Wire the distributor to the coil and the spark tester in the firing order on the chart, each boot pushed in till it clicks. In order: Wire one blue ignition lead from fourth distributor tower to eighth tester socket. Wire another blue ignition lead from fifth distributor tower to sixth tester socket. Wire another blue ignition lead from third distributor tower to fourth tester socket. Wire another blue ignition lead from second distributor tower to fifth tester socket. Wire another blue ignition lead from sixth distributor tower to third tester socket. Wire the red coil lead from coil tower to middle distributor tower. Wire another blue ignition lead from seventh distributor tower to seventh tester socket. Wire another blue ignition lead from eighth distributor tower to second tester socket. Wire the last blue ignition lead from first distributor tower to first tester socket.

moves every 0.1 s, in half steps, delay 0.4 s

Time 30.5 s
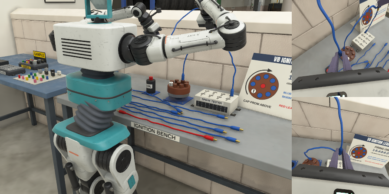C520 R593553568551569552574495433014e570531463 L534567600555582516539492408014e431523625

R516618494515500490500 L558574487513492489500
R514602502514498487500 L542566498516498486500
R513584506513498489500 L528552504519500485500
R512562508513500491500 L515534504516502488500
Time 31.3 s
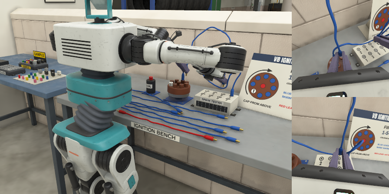C520 R599601564563549561570500428014e566545451 L556593593557572538556499417014e456533609

L500500500
hold
hold
L500502500
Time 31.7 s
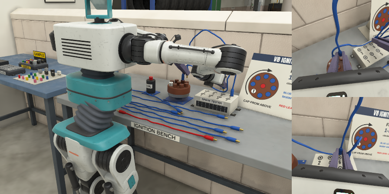C520 R600602564563547562570500428014e567545452 L556594593559571540556500417014e456534609

R500508500 L498514499e500500500
R500520500 L498528499e502508499
R500524500e505498512 L500530500501500498500e500514500
R500524500 L500526500
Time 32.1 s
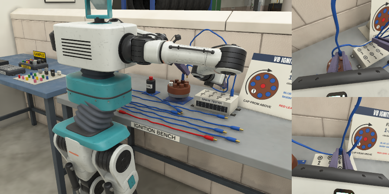C520 R600602564563547562570500428014e567545452 L556594593559571540556500417014e456534609

R502526501 L500526500
R500536500 L500534500
R500542500 L500542500
R500544500 L500544500
